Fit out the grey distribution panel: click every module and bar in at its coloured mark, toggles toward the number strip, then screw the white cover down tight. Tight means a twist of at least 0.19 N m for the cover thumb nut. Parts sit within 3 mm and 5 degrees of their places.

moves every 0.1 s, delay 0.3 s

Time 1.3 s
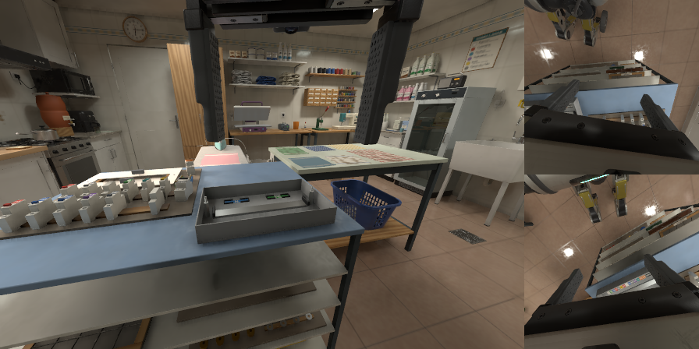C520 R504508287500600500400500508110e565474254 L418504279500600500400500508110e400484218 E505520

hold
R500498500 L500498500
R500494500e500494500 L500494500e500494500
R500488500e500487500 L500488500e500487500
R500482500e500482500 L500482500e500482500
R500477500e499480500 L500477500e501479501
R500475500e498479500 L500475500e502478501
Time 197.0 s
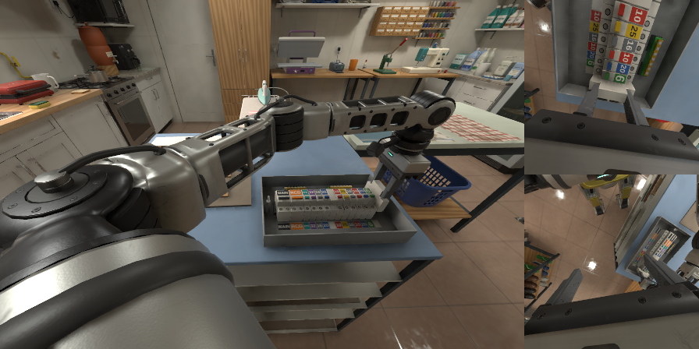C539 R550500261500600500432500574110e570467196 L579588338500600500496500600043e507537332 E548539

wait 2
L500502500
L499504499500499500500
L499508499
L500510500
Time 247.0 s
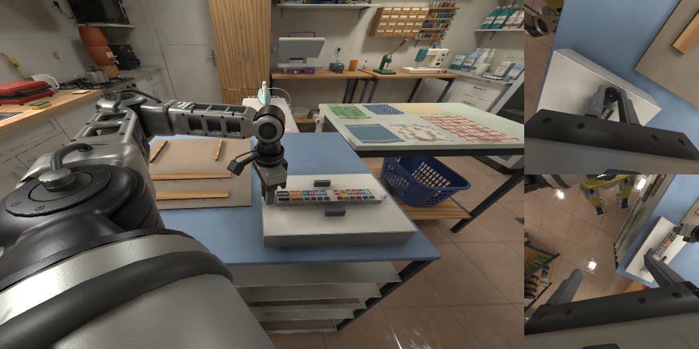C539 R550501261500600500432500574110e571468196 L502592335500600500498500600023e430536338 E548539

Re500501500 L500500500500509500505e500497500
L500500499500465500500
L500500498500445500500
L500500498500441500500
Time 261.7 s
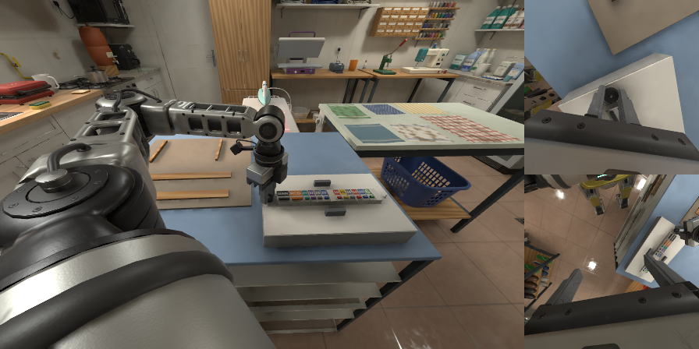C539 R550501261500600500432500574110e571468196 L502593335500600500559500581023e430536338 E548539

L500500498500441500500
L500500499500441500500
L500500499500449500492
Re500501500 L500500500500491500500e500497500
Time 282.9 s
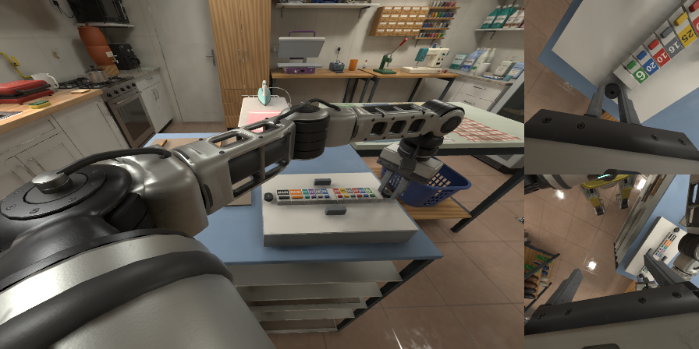C539 R550500261500600500432500574110e571468196 L587591339500600500448500585025e516537324 E548539

L499501498500560501500
L499501498500551501510
L499501500500509500504
L500500501500464500500e499497500
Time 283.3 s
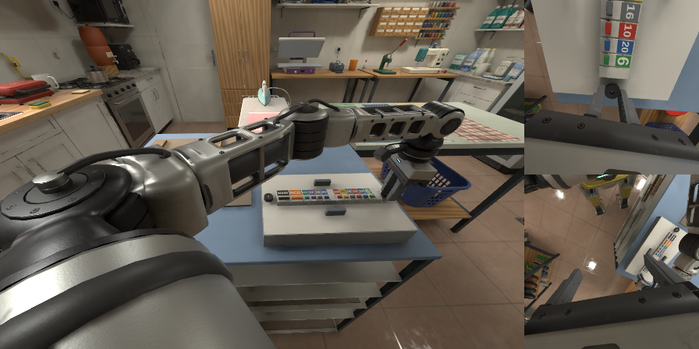C539 R550500261500600500432500574110e571468196 L587591338500600500532500595025e516537324 E548539

L501499502500445500500
L501499502500442500500
L500500502500441500500
L499500502500449500492
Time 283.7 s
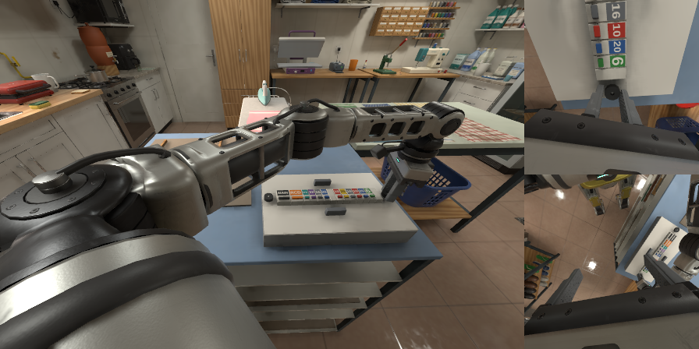C539 R550500261500600500432500574110e571468196 L587591338500600500503500600029e516537324 E548539

L500500500500491500500
L500500498500535500500e499497501
L500500498500555500500
L500500498500559500500
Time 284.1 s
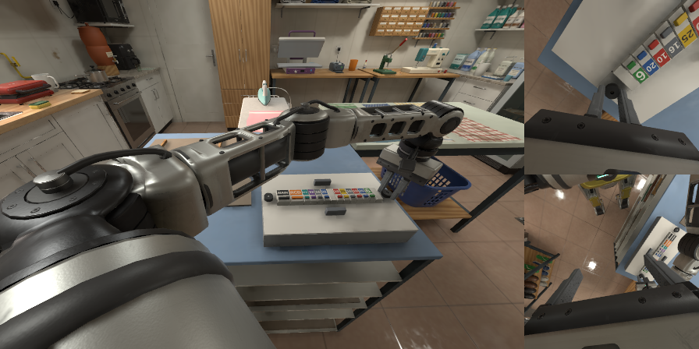C539 R550500261500600500432500574110e571468196 L587591339500600500456500590024e516538324 E548539

L500500498500559500500
L499500498500551500510
L500500500500509500504e501499500
L500500501500464500500
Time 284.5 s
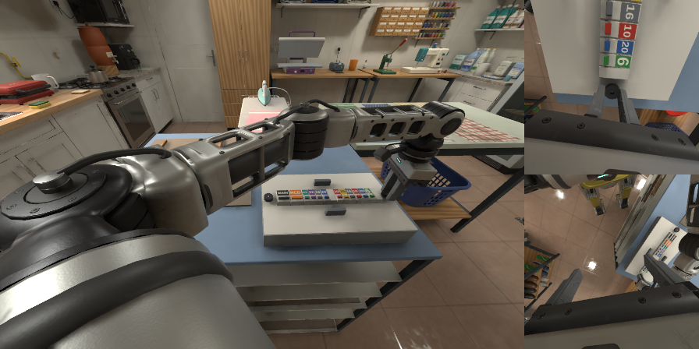C539 R550500261500600500432500574110e571468196 L587591338500600500532500595024e516537324 E548539

L501500501500445500500
L500500502500442500500e502498499
L499500502500441500500
L499500502500449500492
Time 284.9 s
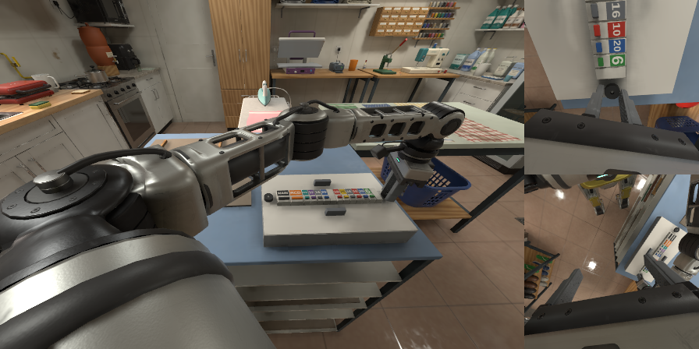C539 R550501261500600500432500574110e571468196 L587592338500600500492500600028e516538324 E548539

L500501501500491500500
L501501499500536500500
L501501498500555500500
L500501498500558500500e500498501
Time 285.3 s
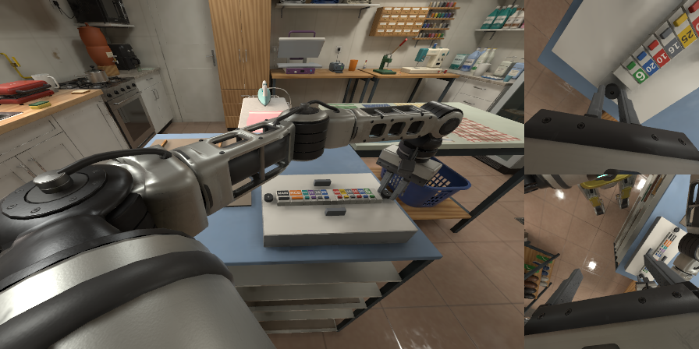C539 R550501261500600500432500574110e571468196 L587592339500600500448500586024e516538324 E548539

L500501498500559500500
L499501498500555500500
L500501499500534500500
hold
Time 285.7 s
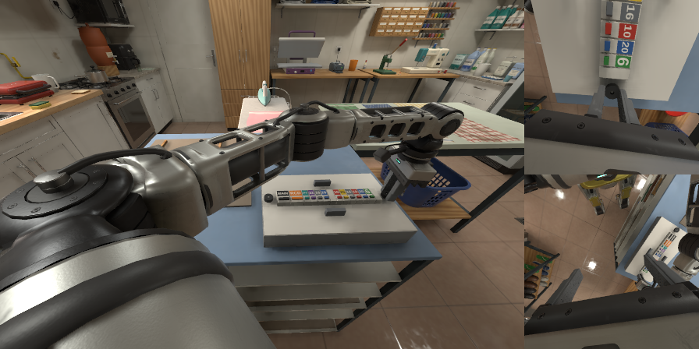C539 R550501261500600500432500574110e571468196 L587592338500600500532500595023e516538324 E548539

L500500500500502500500
hold
hold
L500500501500475500510
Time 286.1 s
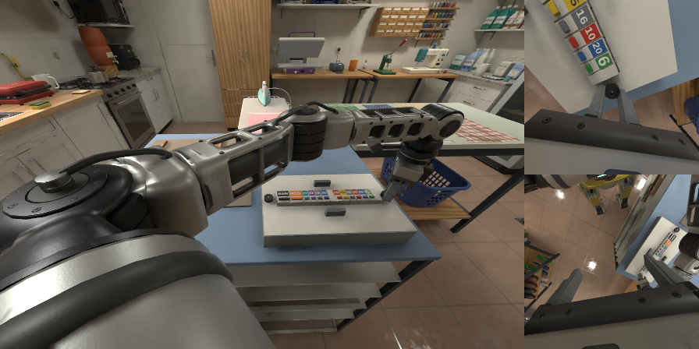C539 R550501261500600500432500574110e571468196 L587592338500600500559500581023e516538324 E548539

L501500501500450500505e500498499
L501500502500442500500
L500500502500441500500
L499500502500441500500
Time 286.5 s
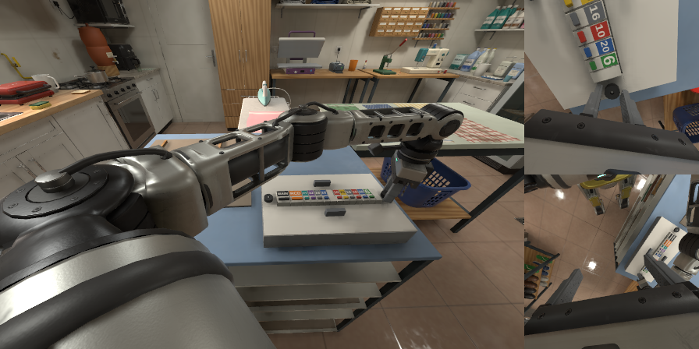C539 R550501261500600500432500574110e571467196 L587592338500600500514500599028e516537324 E548539

L499500502500450500492e498497501
L500500501500491500500
L501500499500535500500
L501500498500555500500
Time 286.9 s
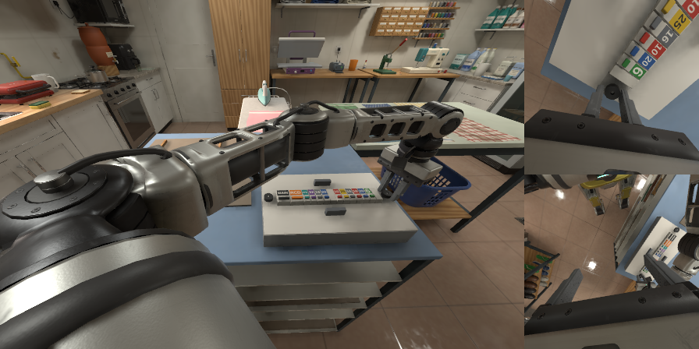C539 R550500261500600500432500574110e571468196 L587591339500600500444500583025e516537324 E548539

L501500498500559500500
L500500498500559500500
L500500498500550500510
L500500499500509500504e499497501
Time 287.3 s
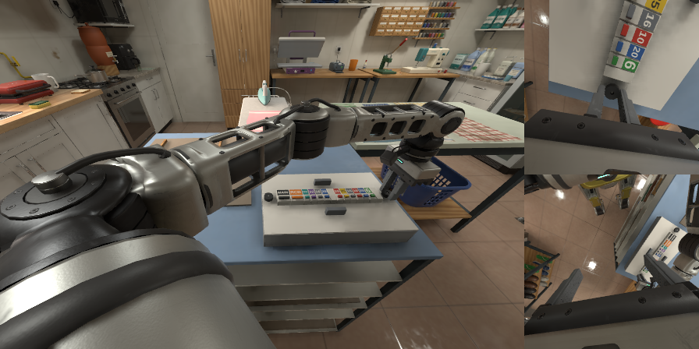C539 R550500261500600500432500574110e571468196 L587591338500600500510500600025e516537324 E548539

L500500501500465500500
L500500503500445500500
L500501502500441500500
L500500501500441500500
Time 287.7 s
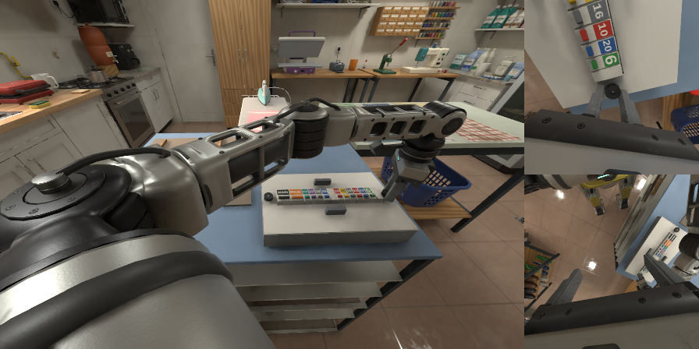C539 R550500261500600500432500574110e570468196 L587591338500600500514500599029e516536324 E548539

L500500502500450500492e498498500
Re500496499 L500500500500491500500
L501500499500535500500
L501500498500555500500
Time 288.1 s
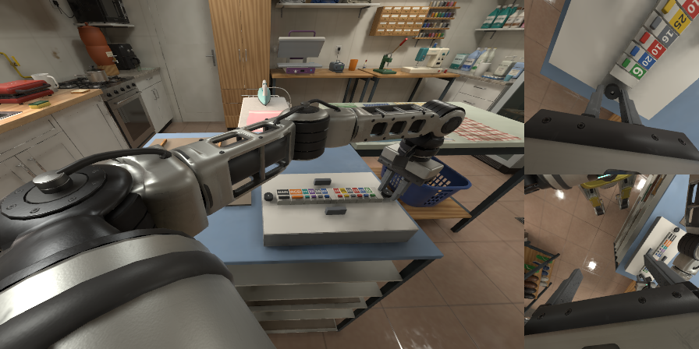C539 R550499261500600500432500574110e570467196 L587590339500600500444500583025e516536324 E548539

L500500498500559500500
L500500498499559500500
L500500498499551500510
L500500500500509500503
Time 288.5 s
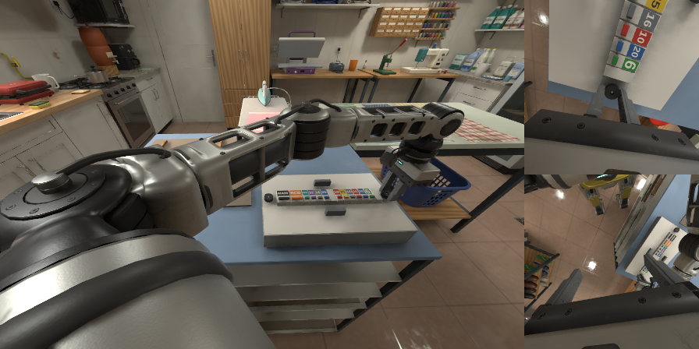C539 R550501261500600500432500574110e570467196 L587592338500600500510500600025e516537324 E548539

L500500501500464500500
L500500501500445500500e499497500
L500500502500442500500
L500500503500441500500
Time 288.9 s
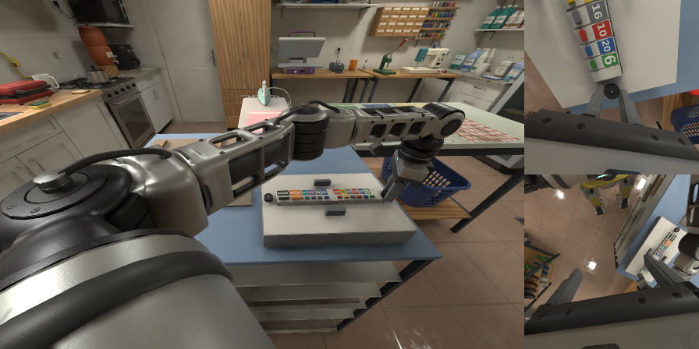C539 R550501261500600500432500574110e570467196 L587592338500600500525500597028e516538324 E548539

L499500501500449500492
L499500500500491500500
L500500498500536500500
L500500498500555500500
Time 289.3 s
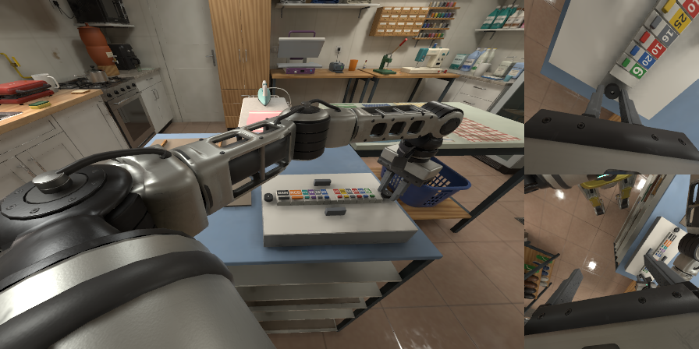C539 R550500261500600500432500574110e570467196 L587592339500600500444500583025e516537324 E548539

L500500498500559500500e499497501
L499500498500559500500
L499500498500550500510
L500500500500509500503
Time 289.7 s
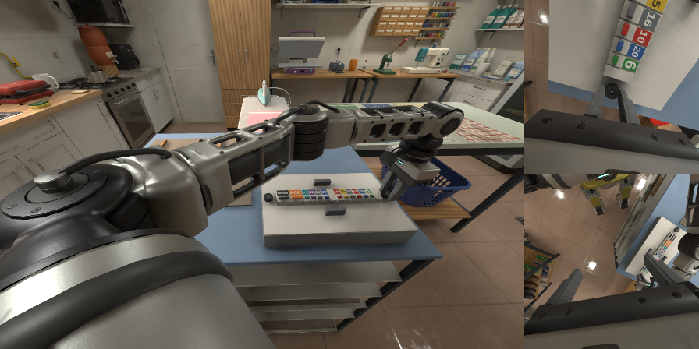C539 R550500261500600500432500574110e570467196 L587592338500600500510500600025e516537324 E548539

L500500501500465500500
L500500502500445500500
L500500502500442500500e502499499
L500500502500441500500
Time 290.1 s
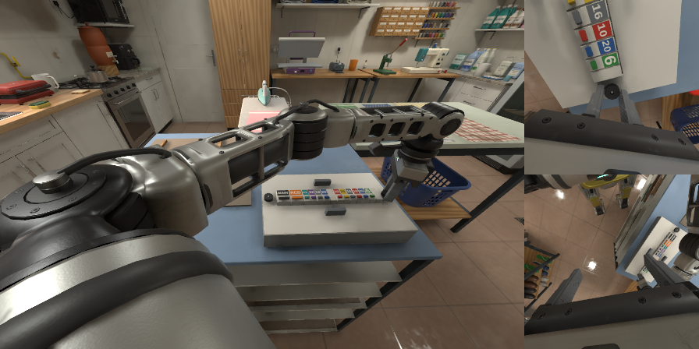C539 R550500261500600500432500574110e570467196 L587592338500600500525500597028e516538324 E548539

L500500501500449500492
L500501500500491500500
L500501499500536500500e501498501
L500501498500555500500
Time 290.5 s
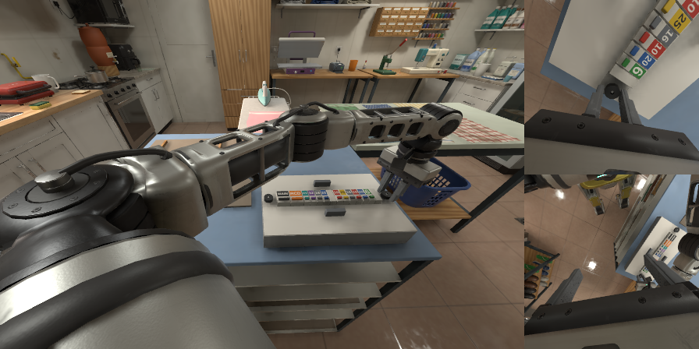C539 R550501261500600500432500574110e571468196 L587592339500600500444500583025e516538324 E548539

L500501498500558500500
L500501498500559500500
L499501498500555500500e501498501
Re500501500 L499501499500534501500
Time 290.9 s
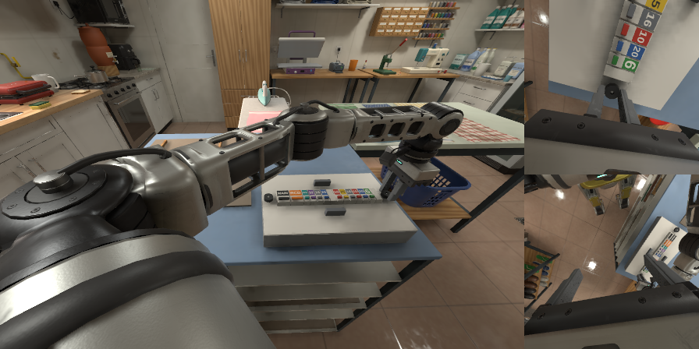C539 R550501261500600500432500574110e571468196 L587592338500600500521500598025e516538324 E548539

Le502499499
L500501500500502500500
hold
hold
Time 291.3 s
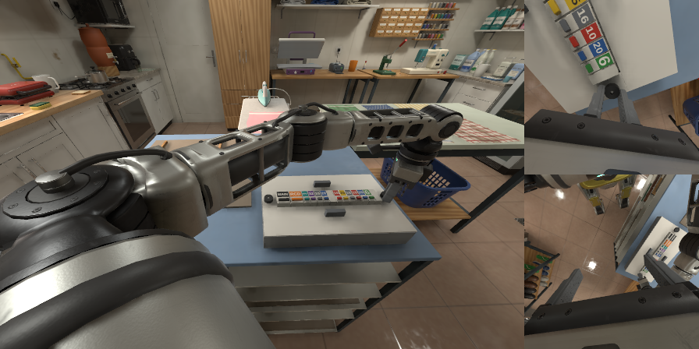C539 R550501261500600500432500574110e571468196 L587592338500600500558500581025e516538324 E548539

L500501501500474500510
L501501502500449500503
L500501502500442500500
L500499502500442500500e499497500
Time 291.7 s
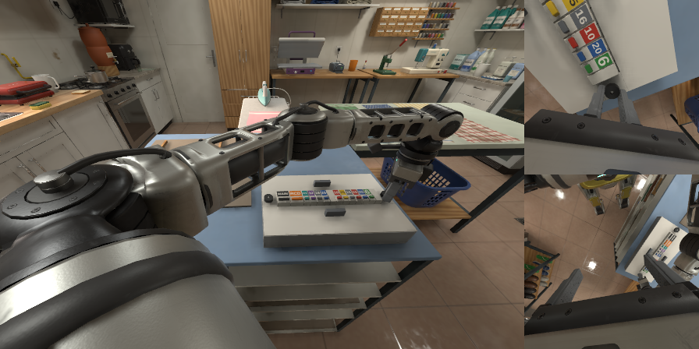C539 R550501261500600500432500574110e571468196 L587593338500600500536500593035e516538324 E548539

L500499502500441500500
L500499502500449500492
L500500500500491500500
L501500499500535500500
